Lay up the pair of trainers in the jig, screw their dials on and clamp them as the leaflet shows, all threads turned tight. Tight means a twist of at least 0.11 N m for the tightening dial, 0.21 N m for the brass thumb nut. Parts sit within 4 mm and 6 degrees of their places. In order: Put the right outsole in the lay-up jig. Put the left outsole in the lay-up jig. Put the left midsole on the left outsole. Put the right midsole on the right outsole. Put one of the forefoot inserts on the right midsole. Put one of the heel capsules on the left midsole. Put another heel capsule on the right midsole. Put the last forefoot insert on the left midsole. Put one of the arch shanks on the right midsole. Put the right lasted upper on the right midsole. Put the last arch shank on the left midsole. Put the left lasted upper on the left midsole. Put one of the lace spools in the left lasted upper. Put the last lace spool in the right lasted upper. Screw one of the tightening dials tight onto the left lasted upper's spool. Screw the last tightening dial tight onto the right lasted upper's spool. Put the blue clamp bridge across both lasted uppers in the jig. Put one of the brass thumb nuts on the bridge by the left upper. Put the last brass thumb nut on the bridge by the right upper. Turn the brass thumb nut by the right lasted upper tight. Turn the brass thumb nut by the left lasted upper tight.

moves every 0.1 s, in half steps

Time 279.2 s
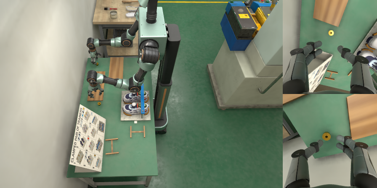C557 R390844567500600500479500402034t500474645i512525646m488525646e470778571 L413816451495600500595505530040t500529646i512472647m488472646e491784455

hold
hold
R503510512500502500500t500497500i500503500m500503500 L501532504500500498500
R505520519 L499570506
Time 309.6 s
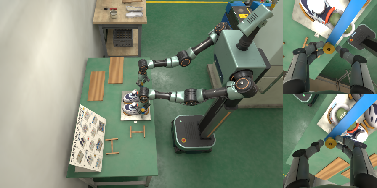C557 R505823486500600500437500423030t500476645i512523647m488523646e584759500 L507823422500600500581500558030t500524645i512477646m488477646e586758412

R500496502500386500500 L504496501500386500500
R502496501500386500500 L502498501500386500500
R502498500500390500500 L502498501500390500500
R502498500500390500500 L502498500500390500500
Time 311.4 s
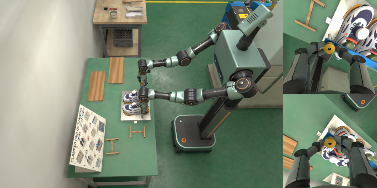C557 R505823486501600500565500424023t500478646i512517647m488519647e583758500 L507823422500600500457500590024t500521646i512480647m488481646e586757412

Rt500510497i500496498m500496498 Lt500489496i500508497m500505498
Rt500514495i500493497m500492497 Lt500490497
R504498501500516500500t500511497i500494498m500494498 L504496501500516500500t500490497m500506498
R504496501500546500500t500509497m500493498 L506496499500546500500i500508498
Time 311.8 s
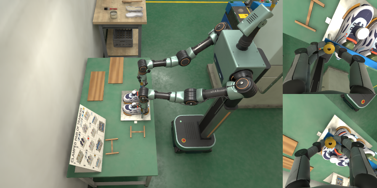C557 R504823486501600500562500421020t500481645i512517646m488519646e583758500 L507823422500600500460500592021t500519645i512481646m488481646e586757412

R506496501500576502500 L506496499500578500500
R506496501500598502500i500493498 L506496501500598502500m500507498
R506498501500608500500t500509497 L506496501500608502500t500490496
R506498501500614500500 L506496501500612500500i500509497
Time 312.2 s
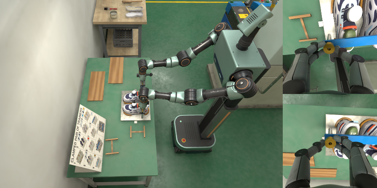C557 R505823486500600500502500400020t500481645i512517646m488519646e584758500 L507823422500600500524500597021t500519645i512481647m488481646e587758412

R506496501500612500500t500511496i500492497m500491497 L504496499500612500500t500489496m500508498
R506496499500610500500t500512496i500491497m500490497 L504496499500612500500i500510497
R506498499500614500500 L506496499500614502500
R506498499500614500500 L504498501500612502500t500488495i500511496m500509497
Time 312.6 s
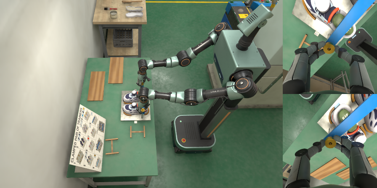C557 R505823486500600500429500429020t500481645i512517646m488519646e584759500 L507823422500600500586500550021t500519645i512481647m488481646e587758412

R506498499500614500500 L504498501500614500500t500492497i500508498m500506498
R506498499500610500500 L504496501500612500500t500491497m500507498
R504498499500610500500 L504496501500610500500t500490496i500510497m500508497
R506498499500610500500 L504498501500610500500t500488496m500509497
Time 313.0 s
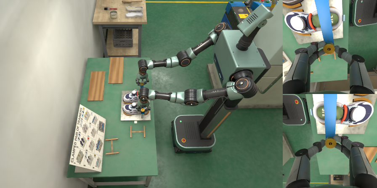C557 R505823486500600500400500502019t500481645i512517646m488519646e584759500 L507823421500600500596500473021t500519645i512481647m488481646e587758412

R506496499500614500500 L504498501500614500500
R504498499500614500500 L504496501500614500500
R504498499500612500500 L505496503500614500500
R504498499500612500500 L507498502500614500500
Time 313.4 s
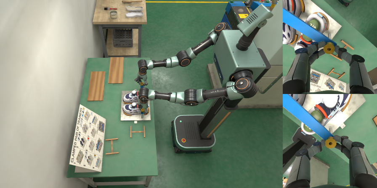C557 R505823485500600500432500574019t500482645i512517647m488519646e584758500 L507823421500600500547500412021t500519645i512481647m488481646e587758412

R504498501500614500500 L507498502500614500500
R504498501500614500500 L507498502500612500500
R504498501500612500500 L507498502500612500500
R504498501500612500500 L507498502500612500500
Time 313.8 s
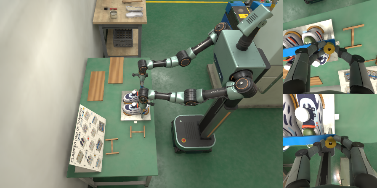C557 R504823485500600500508500600019t500481645i512517647m488519646e583758500 L506823421500600500467500406020t500519645i512482647m488482646e586758412

R504498501500612500500 L507498502500612498500
R504498501500612500500 L507498502500612498500
R504498501500606500500 L506498501500606500500
R506498501500592500500 L506498501500592500500
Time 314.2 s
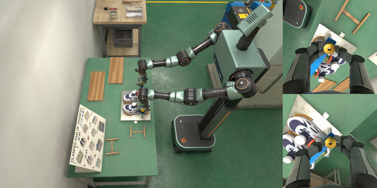C557 R504823486500600500576500565019t500481645i512517647m488519646e583758500 L506823422500600500410500457020t500519645i512482647m488482646e586757412

R506498501500564500500 L506498501500564500500
R506498501500532500500 L506498501500532500500
hold
R506498499
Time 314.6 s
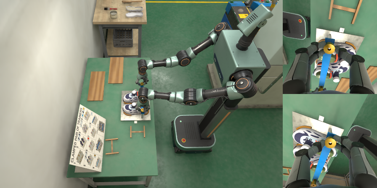C557 R504823486500600500592500540019t500481645i512517646m488518646e583758500 L506823422500600500401500485020t500519645i512482647m488482646e586757412

hold
Rt500506498i500495499m500495499 Lt500494498i500505499m500504499
Rt500499500i500499500m500499500 Lt500499500i500501500m500500501
Rt500498500i500502500m500502500 Lt500501500i500498500m500498500
Rt500498500i500503500m500503500 Lt500502500i500497500m500497500
R504498499t500497500i500504500m500504500 L506498499t500503500i500496500m500496500
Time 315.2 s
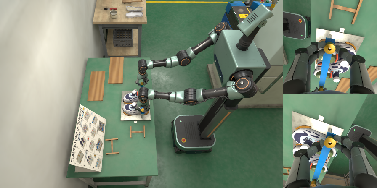C557 R505823486500600500592500540024t500478646i512519647m488520646e583758500 L506823422500600500401500485025t500522646i512480647m488480646e586757412

Rm500503500 Lm500498500
hold
Ri500502500
R502496501500482500500 L502496500500484500500
